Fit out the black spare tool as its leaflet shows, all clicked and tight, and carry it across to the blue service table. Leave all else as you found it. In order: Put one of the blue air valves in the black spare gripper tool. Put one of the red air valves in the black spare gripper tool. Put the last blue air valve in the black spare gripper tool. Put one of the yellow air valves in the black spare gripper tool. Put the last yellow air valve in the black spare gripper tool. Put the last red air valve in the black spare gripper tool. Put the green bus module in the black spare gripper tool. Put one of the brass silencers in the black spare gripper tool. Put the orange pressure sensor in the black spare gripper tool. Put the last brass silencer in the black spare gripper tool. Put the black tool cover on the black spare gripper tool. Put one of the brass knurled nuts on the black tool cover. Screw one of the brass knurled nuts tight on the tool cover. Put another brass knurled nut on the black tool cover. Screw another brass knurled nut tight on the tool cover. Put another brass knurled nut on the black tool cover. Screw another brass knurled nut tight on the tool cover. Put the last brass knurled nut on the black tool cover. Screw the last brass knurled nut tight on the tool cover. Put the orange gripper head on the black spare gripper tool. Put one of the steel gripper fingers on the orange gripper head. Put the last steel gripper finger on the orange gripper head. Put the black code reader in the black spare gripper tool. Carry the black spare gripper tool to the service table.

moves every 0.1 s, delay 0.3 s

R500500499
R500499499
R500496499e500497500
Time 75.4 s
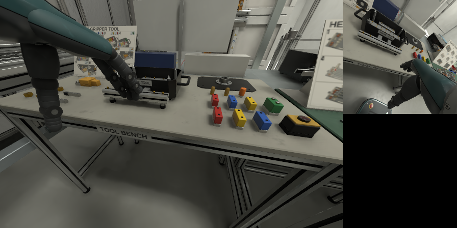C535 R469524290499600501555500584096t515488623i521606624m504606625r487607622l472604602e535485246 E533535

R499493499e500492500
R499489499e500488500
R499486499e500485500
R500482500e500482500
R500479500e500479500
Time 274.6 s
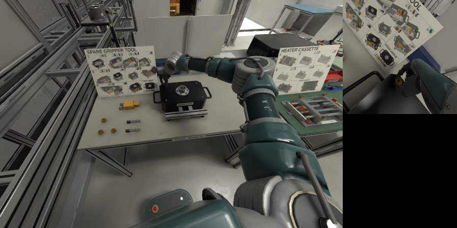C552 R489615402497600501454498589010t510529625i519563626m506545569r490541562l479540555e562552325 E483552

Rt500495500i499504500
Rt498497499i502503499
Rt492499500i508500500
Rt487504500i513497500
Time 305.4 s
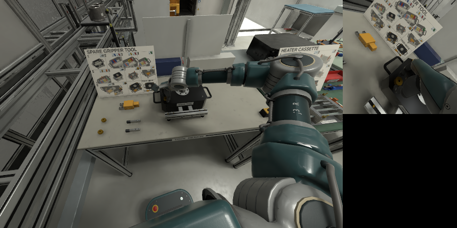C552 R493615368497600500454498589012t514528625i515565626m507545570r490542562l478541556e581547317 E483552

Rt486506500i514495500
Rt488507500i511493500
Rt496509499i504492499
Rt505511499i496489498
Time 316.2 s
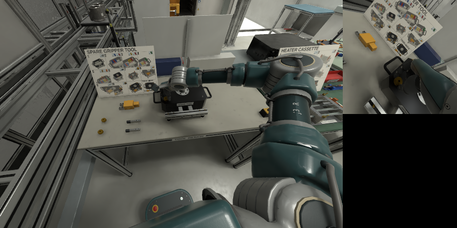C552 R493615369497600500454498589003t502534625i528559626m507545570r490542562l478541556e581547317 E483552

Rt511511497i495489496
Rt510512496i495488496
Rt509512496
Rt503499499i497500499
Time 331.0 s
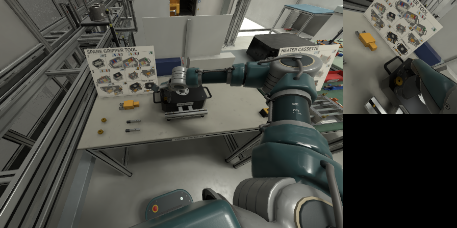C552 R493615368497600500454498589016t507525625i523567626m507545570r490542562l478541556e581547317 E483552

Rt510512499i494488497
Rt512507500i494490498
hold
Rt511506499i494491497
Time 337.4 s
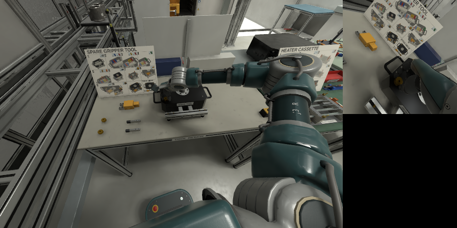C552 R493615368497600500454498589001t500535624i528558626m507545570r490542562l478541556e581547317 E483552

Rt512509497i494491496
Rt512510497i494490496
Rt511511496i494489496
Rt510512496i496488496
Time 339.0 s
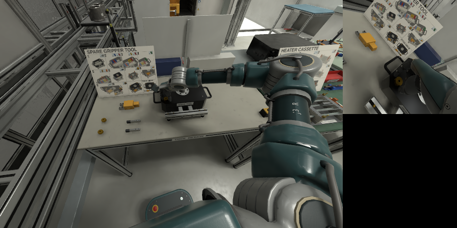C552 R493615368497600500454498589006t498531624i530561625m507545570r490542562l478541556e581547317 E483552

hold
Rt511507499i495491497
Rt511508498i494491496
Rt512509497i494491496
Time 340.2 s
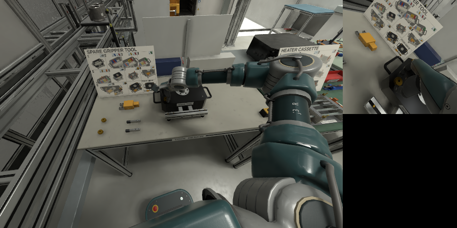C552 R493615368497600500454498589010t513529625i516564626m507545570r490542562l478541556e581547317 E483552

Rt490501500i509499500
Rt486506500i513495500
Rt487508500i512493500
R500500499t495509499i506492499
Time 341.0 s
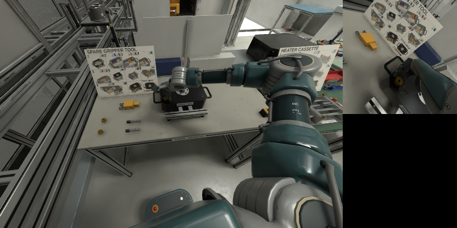C552 R493615368497600500454498589004t498533624i531560625m507545570r490542562l478541556e581547317 E483552

Ri495491497
Rt511507498i494491496
Rt512508498i493491496
Rt512509497i493490496
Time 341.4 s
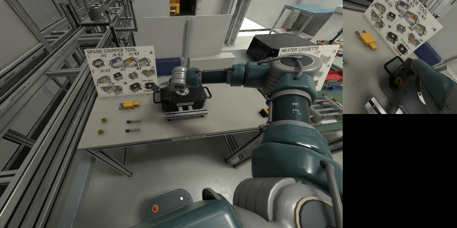C552 R493615369497600500454498589002t502534625i528559626m507545570r490542562l478541556e581547317 E483552

Rt512510497i494489496
Rt511511496i495488496
Rt510512496
Rt503499499i497500499
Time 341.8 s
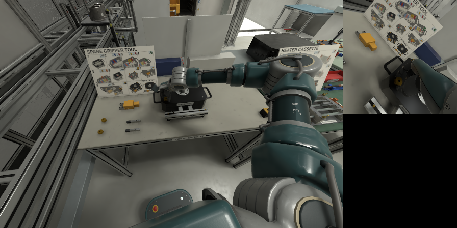C552 R493615368497600500454498589008t507531625i521563626m507545570r490542562l478541556e581547317 E483552

Rt501497500i499502500
Rt500495500i499504500
Rt498497500i502503500
Rt493499500i507501500
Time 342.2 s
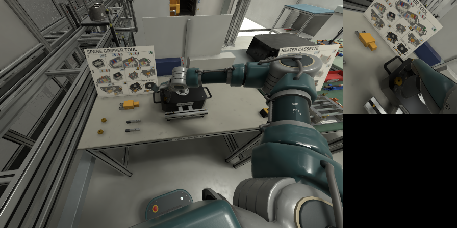C552 R493615368497600500454498589012t514528624i515565626m507545570r490542562l478541556e581547317 E483552

Rt487504500i512497500
Rt486507500i513493500
Rt491508500i508492500
Rt500510500i501491499
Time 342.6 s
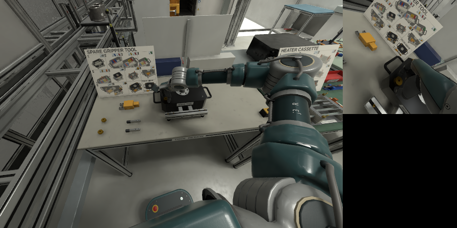C552 R493615368497600500454498589016t509525624i520568626m507545570r490542562l478541556e581547317 E483552

Rt508512499i495489497
Rt510512498i493487496
Rt511507499i494491497
hold
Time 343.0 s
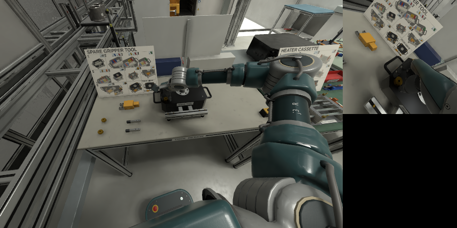C552 R493615368497600500454498589002t499535625i530559626m507545570r490542562l478541556e581547317 E483552

Rt512506499i495491496
Rt512507498i494491496
Rt512508498i493491496
Rt512509497i493490496
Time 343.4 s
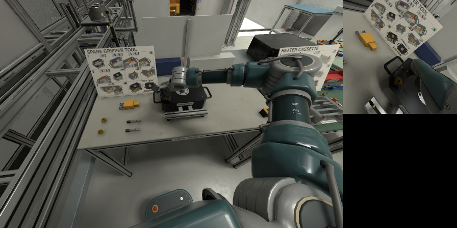C552 R493615369497600500454498589003t502534624i527559626m507545570r490542562l478541556e581547317 E483552

Rt512510497i495489496
Ri496488496
Rt509512496
Rt503498500i497501500
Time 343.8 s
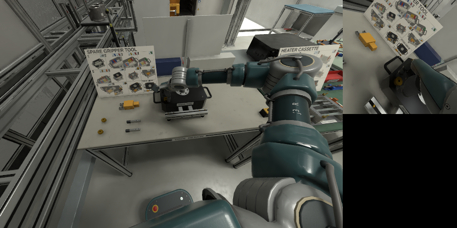C552 R493615368497600500454498589009t508530624i520564626m507545570r490542562l478541556e581547317 E483552

Rt501495500i499504500
Ri500504500
Rt495498500i505502500
Rt489502500i510499500
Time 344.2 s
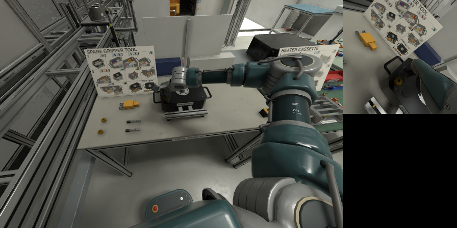C552 R493615368497600501454498589012t513528624i515565626m507545570r490542562l478541556e581547317 E483552

Rt486506500i514495500
Rt488507500i511493500
Rt496509499i504492499
Rt505511499i497489498
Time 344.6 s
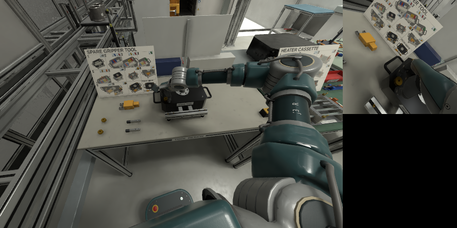C552 R493615368497600500454498589015t506526625i523567626m507545570r490542562l478541556e581547317 E483552

Rt510513498i493487496
Rt511507500i494490497
Ri494491497
Rt511506499
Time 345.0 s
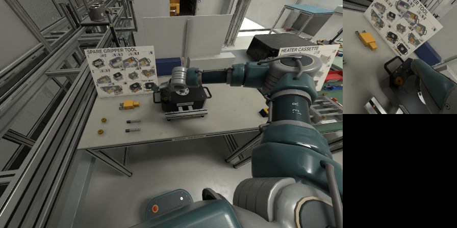C552 R493615368497600500454498589001t500536624i530558626m507545570r490542562l478541556e581547317 E483552

Rt512507498i494491496
Rt512508498i493491496
Rt513509497
Rt512510497i494489496
Rt512511497
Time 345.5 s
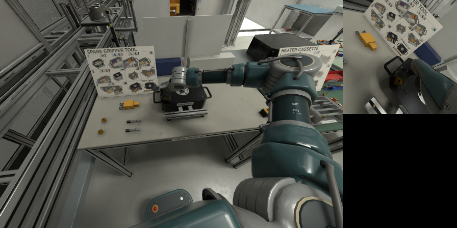C552 R493615368497600500454498589004t503533624i526560626m507545570r490542562l478541556e581547317 E483552

Rt510512496i496487496
Rt504499499i497500499
Rt501497499i498503499
Rt500496500i500504500
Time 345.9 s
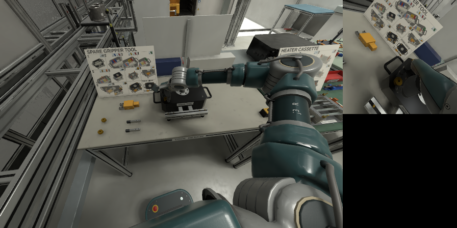C552 R493615368497600500454498589010t511529625i518564626m507545570r490542562l478541556e581547317 E483552

Rt497497500i503503500
Rt491500500i508500500
Rt487504500i513496500
Rt487507500i513493500
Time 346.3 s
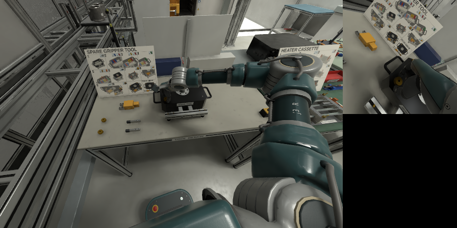C552 R493615368497600500454498589014t514526624i515567625m507545570r490542562l478541556e581547317 E483552

Rt493508500i507492500
Rt501510500i499491499
Rt508512499i494488497
Rt510512498i493488496
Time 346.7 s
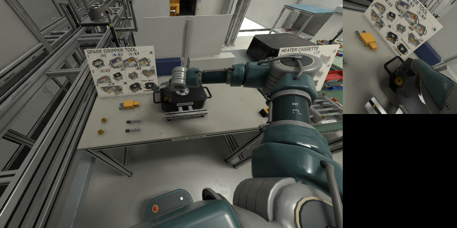C552 R493615368497600500454498589011t501528624i529564626m507545570r490542562l478541556e581547317 E483552

Rt511507500i494491497
Rt511506500
Rt511507499i494491497
Rt512508498i494491496
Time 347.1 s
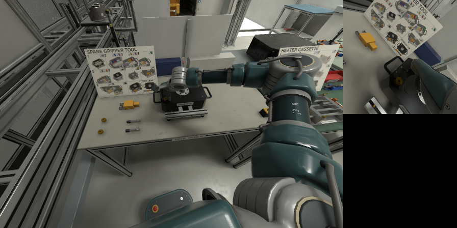C552 R493615368497600500454498589001t500536624i529558626m507545570r490542562l478541556e581547317 E483552

Rt513508497i494490496
Rt513510497i494490496
Rt512510497i495489496
Ri496488496
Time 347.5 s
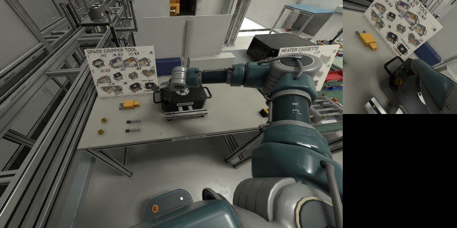C552 R493615368497600500454498589005t503532625i525561626m507545570r490542562l478541556e581547317 E483552

Rt508513496
Rt502498499i498502499
Rt501495499i499504499
Rt499496500i501504500
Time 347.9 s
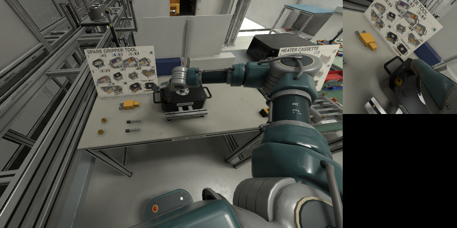C552 R493615369497600500454498589010t512529625i517564626m507545570r490542562l478541556e581547317 E483552

Rt494498500i506501500
Rt488502500i511498500
Rt485507500i513494500
R499500499t489508500i509493500
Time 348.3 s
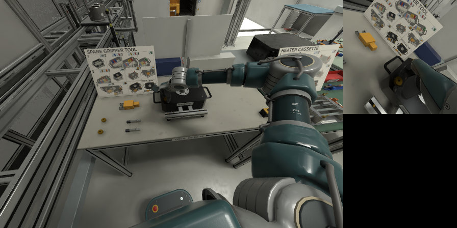C552 R493615368497600500454498589016t514525624i516568625m507545570r490542562l478541556e581547317 E483552

Rt498509500i503491500
Rt507511499i496489498
Rt511513499i493487497
Rt511507500i494491497
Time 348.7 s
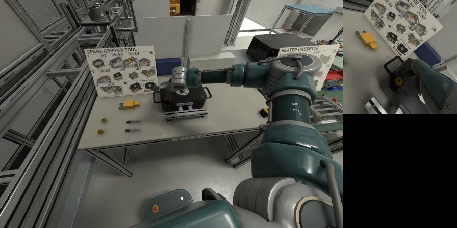C552 R493615368497600500454498589009t499530624i530563626m507545570r490542562l478541556e581547317 E483552

hold
Rt511507498i495491496
Rt512507498i494491496
Ri493491496
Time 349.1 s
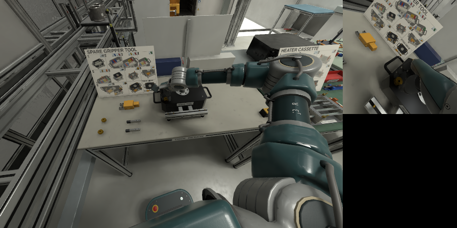C552 R493615369497600500454498589002t501535625i528558626m507545570r490542562l478541556e581547317 E483552

Rt513509497i493491496
Rt513510497i494490496
Ri495489496
Rt511512496
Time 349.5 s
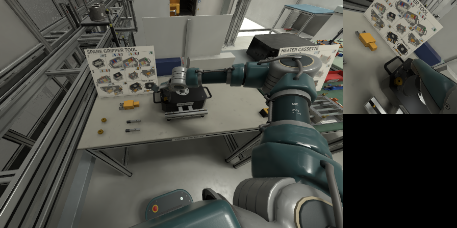C552 R493615369497600500454498589006t504532624i524561626m507545570r490542562l478541556e581547317 E483552

Rt506499500i497501500
Rt504496500i499504500
Rt503496500i500505500
Rt497497500i504503500
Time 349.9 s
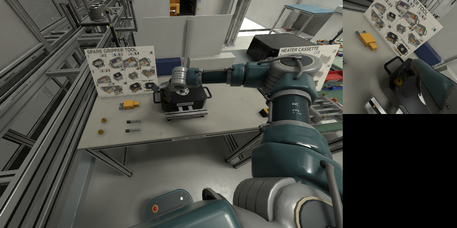C552 R493615369497600500454498589010t510529624i516564626m507545570r490542562l478541556e581547317 E483552

Rt490501500i509500500
Rt486505500i513496500
Rt487508500i512493500
Rt495509500i506492500
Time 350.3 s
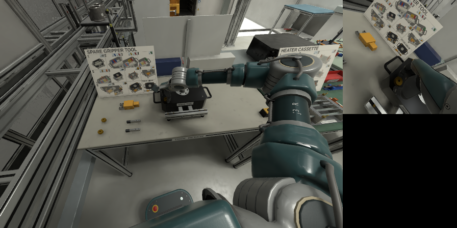C552 R493615368497600500454498589016t513525624i517567626m507545570r490542562l478541556e581547317 E483552

Rt503511499i498490498
Rt509513499i493487497
Rt512508499
Ri494491497
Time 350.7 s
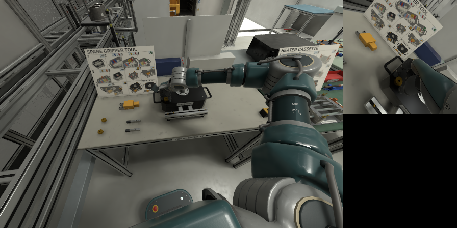C552 R493615368497600500454498589007t498531625i531561626m507545570r490542562l478541556e581547318 E483552

Rt511506499
Rt512507499i494492496
Rt513508498i494492496
Rt513508498i493492496
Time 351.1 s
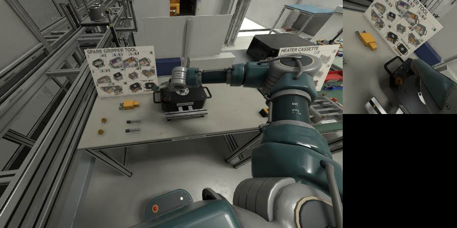C552 R493615369497600500454498589001t501535624i528558626m507545570r490542562l478541556e581547317 E483552

Rt514509497i494491496
Rt514510497i494490496
Rt514511497
Rt510511498
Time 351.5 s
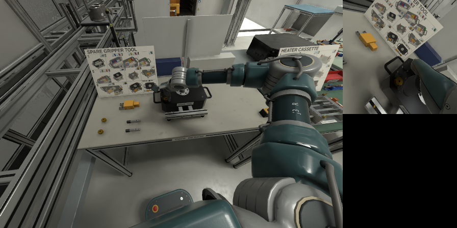C552 R493615368497600500454498589005t503532624i523561626m507545570r490542562l478541556e581547317 E483552

Rt510507499i499493498
Rt507498500i499501500
Rt506494500i499505500
Ri499505500
